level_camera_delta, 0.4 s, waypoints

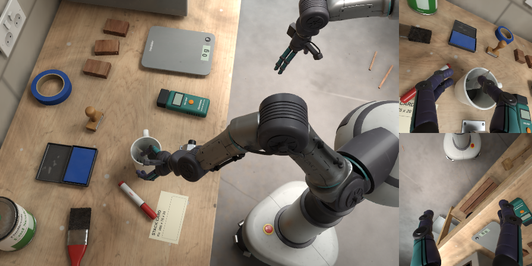R 272 769 590, 0 100 0, -80 0 -60, 83, tips 0 -50 96, 8 49 97, -8 49 97. L -104 837 324, -73 64 24, 7 -28 96, 32, tips 0 22 96, 8 -21 97, -8 -21 97. Camera 1848, 3 90 44, 100 -4 0

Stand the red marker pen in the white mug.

R500500500 L503508480520455483501t500501500i500500500m500500500
